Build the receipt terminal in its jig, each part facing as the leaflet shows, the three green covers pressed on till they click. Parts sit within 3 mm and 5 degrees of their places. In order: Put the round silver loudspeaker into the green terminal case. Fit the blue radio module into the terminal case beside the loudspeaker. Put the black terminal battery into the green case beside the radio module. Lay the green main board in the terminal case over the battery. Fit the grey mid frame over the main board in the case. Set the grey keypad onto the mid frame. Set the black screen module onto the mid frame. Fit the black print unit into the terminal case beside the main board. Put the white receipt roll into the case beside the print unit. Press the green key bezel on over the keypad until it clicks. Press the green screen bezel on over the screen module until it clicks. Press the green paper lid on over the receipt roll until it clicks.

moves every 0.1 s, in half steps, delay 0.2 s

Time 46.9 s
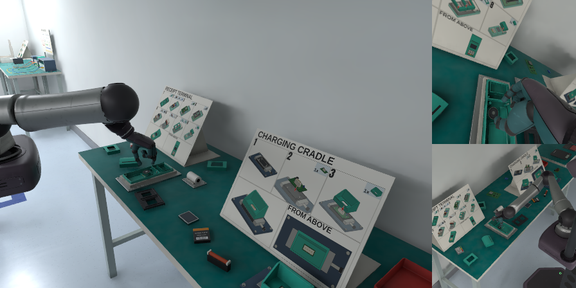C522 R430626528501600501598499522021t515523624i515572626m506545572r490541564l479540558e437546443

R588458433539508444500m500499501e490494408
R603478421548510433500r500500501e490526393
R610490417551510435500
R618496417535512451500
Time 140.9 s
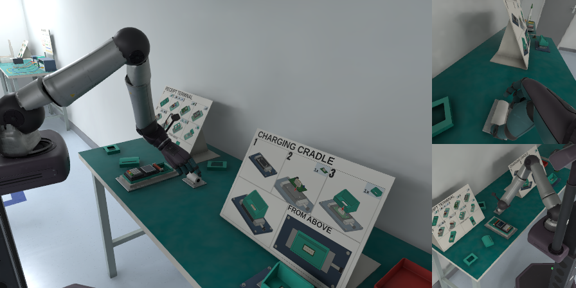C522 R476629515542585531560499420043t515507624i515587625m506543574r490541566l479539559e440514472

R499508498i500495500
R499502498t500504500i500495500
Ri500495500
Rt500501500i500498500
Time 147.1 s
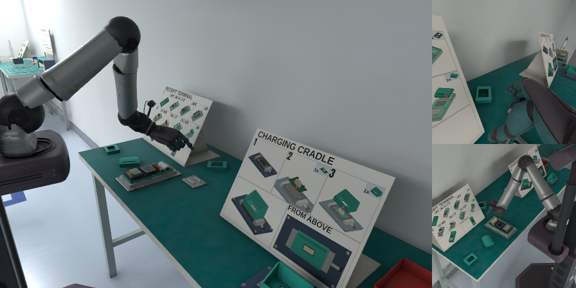C522 R466615540542583537587475457061t515495625i515599625m506543574r490541565l479539559e431507485

R633532525501462518500
R614548515516474545500
R589562509523478556500
R559570503522482550500
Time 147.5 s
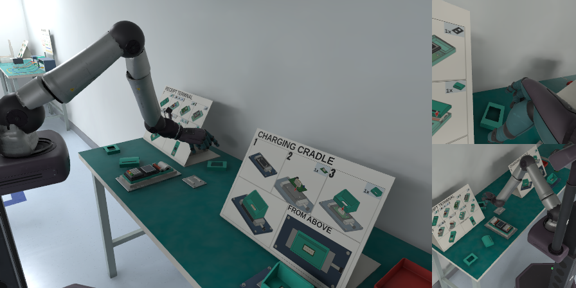C522 R487618545537584540593466486061t515495625i515599625m506543574r490541566l479539559e435510481

R533568499518488535500
R512548499511494520500
hold
hold
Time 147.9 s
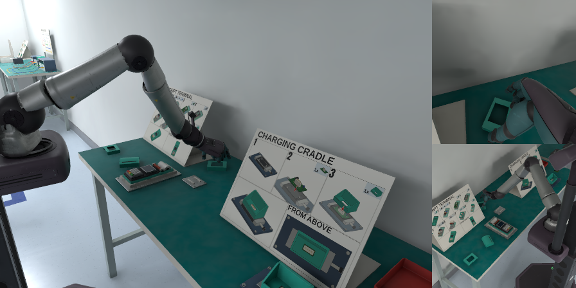C522 R498630547505585553600497495061t515495625i515599625m506543574r490541566l479539559e443518470

R499500498
hold
R500502500
R501510502
R499522502
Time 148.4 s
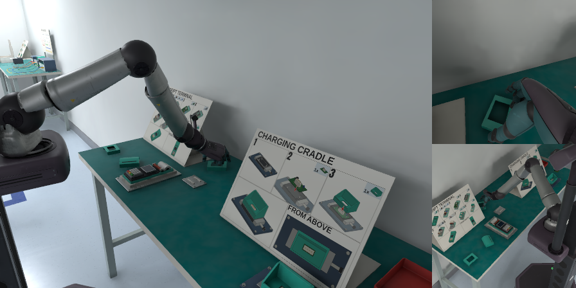C522 R499632547503584555600499495061t515495625i515599625m506543574r490541566l479539559e445522468

R498530501498500501500
R498530501t500505500i500495500
R500522500
Ri500496500
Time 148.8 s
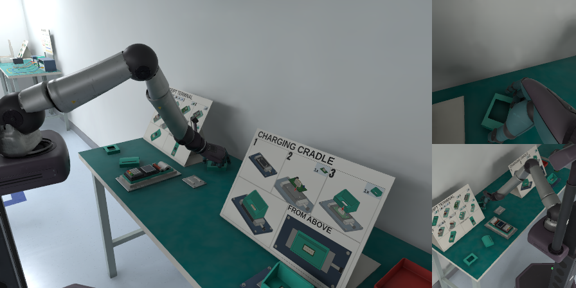C522 R499635547503584554600500495061t515495625i515599625m506543574r490541566l479539559e446524469

R499504498t500504500i500496500
Rt500504500i500496500
Rt499500500i500499500
Rt500508501i501492501m500500499r500500499l500500499
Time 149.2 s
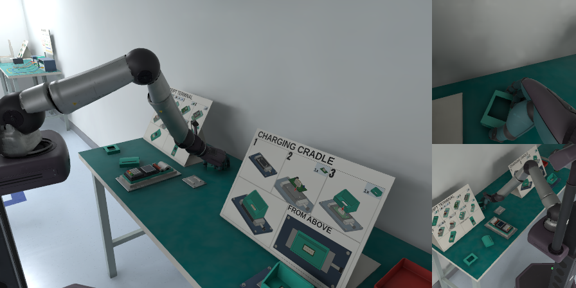C522 R499638547503584554600500495053t515500625i515593625m506543574r490541566l479539559e446527470

Rt500517501i501483501m500500497r500500497l500500497
R498492499500502500500t500524500i501478500l501500497
R495464497499504498500m500500497r500500497e488470501
R490428494498510492500t501523499m500500497r500500497l501501498e472438510
R471398477492522477500m500500497l500500498e452406521
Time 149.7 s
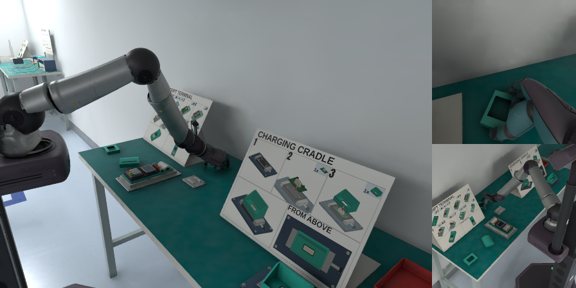C522 R499638547503584554600500495051t515501625i515591626m506543572r490541564l479539557e446527470

R444392455484534465500m500500497r500500497l500500498e437398542
R416414427480546456500i501478500m500500497l500500498e439418551
R399442407480550456500m500500497r500500497l500501498e451452557
R385470396487550468500e468476544
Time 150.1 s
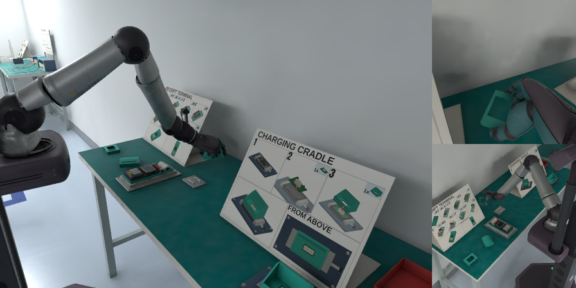C522 R494622542522585548597485481050t515502625i515591626m506543568r490540560l479540554e439513472

R379486396498546484500m500501497r499501498l500501498
R369496405509542502500
R360500417516538514500
R351500438521536523500m500501499r500501499l500501499
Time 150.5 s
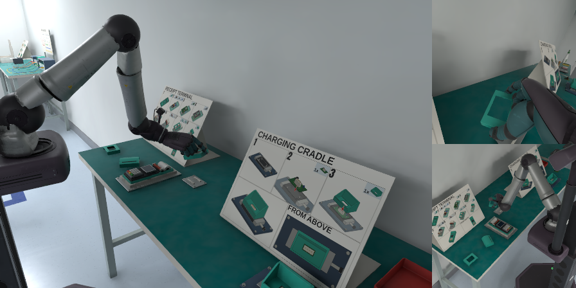C522 R475616525548582532584468456050t515502625i515592626m506544564r490541557l478541552e432506480

R346500458524534527500e489486499
R342502480526532528500e493496512
R343506494523530525500e496510532
R352514502517528516500e497532565
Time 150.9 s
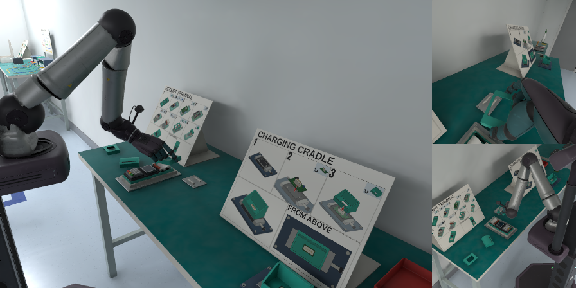C522 R453616515545583532577483438051t515503625i515592626m506545563r490542556l478542551e430502480

R369526504511524510500e497554590
R402540505505520503500e500568593
R436548502502514501500
R469538500
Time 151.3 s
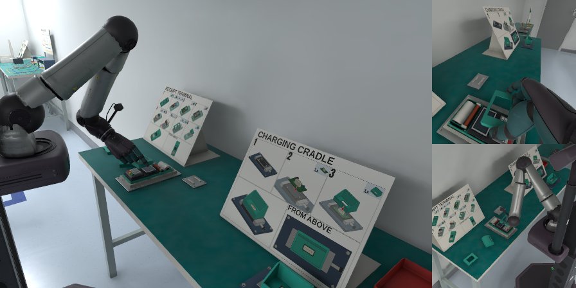C522 R427618515542584535566498425051t515503625i515592626m506545563r490542556l478542551e429507489

R487520497
hold
hold
hold
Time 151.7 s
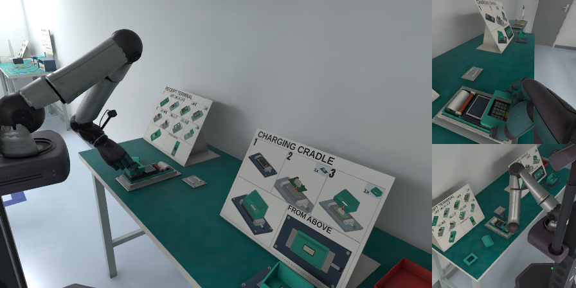C522 R419625515544584533561499421051t515503625i515592626m506545563r490542556l478542551e429516499

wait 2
R499502498
R499506498501500502500
R499510498
R499512498
R499512498
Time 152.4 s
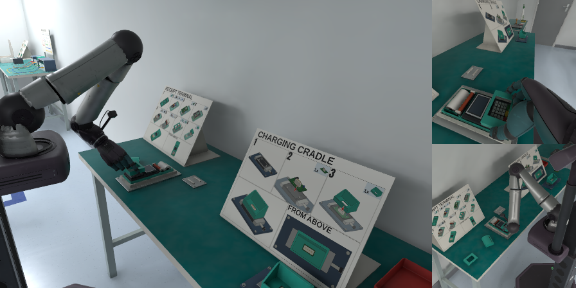C522 R419625515543584533561500421051t515503625i515592626m506545563r490542556l478542551e429516499

R498512499
R499512498
R499512498
R499510498
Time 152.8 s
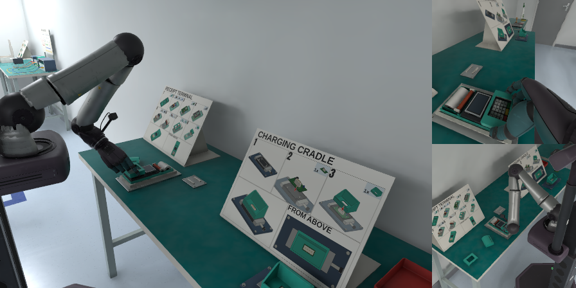C522 R419627515543584533561500421051t515503625i515592626m506545563r490542556l478542551e430518500

R499510498
R499512496
R499512496
hold
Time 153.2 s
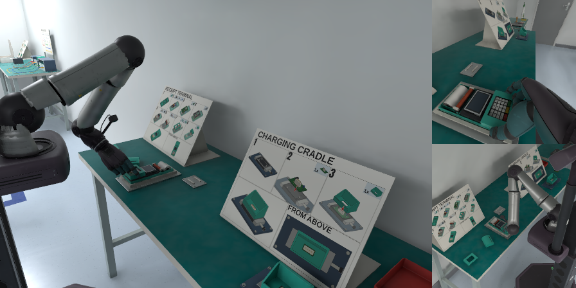C522 R419630515543584533561500421051t515503625i515592626m506545563r490542556l478542551e430520502

hold
hold
R499504498t501527499i502473499r500501500
R499506498t502541494i504459494m500500501l500500501
R499510498t502544493i504456493
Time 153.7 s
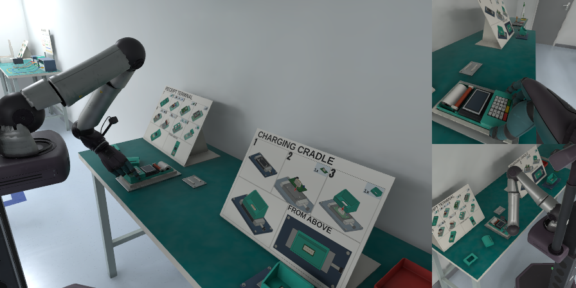C522 R419631515543584533561500421051t515503625i515592626m506545563r490542556l478542551e430522503

R500512500t502545492i503455491
R500514500m500500499l501500500
R500516500
R502518499
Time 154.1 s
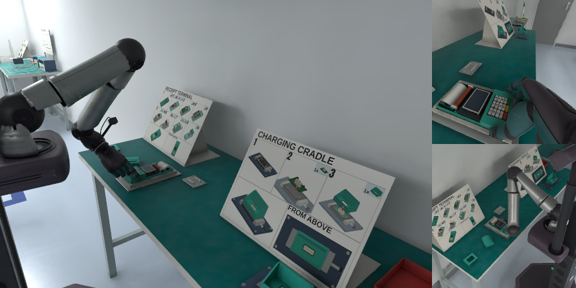C522 R419632515543584533561500421050t516503625i518591626m506545563r490543556l478542551e430522503

R502520499
R502520499
hold
hold
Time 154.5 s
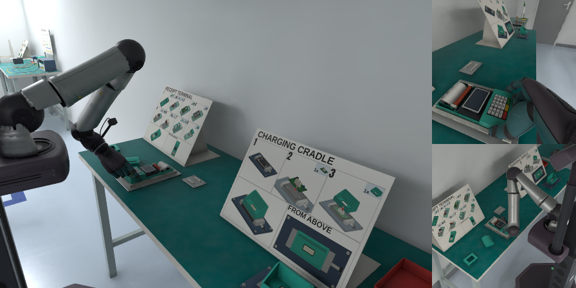C522 R419632515543584534562500421050t518504625i518592626m506545562r490543556l478542551e430523504

R504510499t500534496i500465496
R504502499t499511500i499488500
R504498501t500499500i500501500
R502494501t500497500i500503500
Rt500496500i500505500
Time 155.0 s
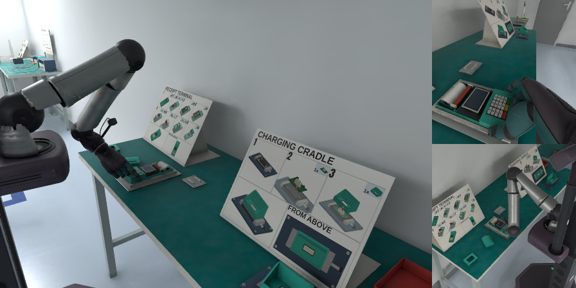C522 R419632515543584534562500421051t519503625i519592625m506545562r490543556l478542551e430523504

Rt499492500i499507500m500499505r500499502l501498502
Rt498494500i498504500m500498507r500498506l500499503
Rt498498500i497500500m500499508r500499505l500498506
Rm500500506
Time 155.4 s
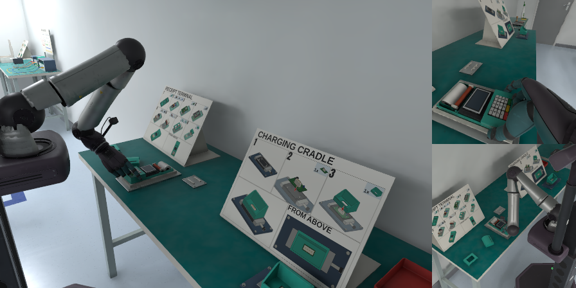C522 R419632516543584533561500421057t518499625i519597625m506545563r490543556l478542551e430522503

R499494498t499501500m500500504r500500502l500500503
R495466503m500500503r500500502l500500502
R488438516502500501500t499500500r500500502e491448473
R468432552506500507500r500500502e484446479
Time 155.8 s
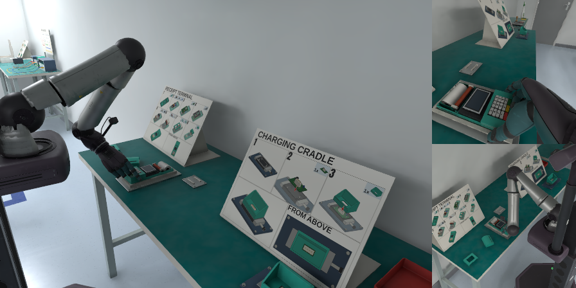C522 R419632516543584533561500421061t516495625i515599625m506543573r490541562l478540557e430522503

R447444587512498515500l501500501e481462493
R432466616521494525500r500499501e487482499
R424480628528492534500r500499501e498496501
R422492633528492536500e499512513
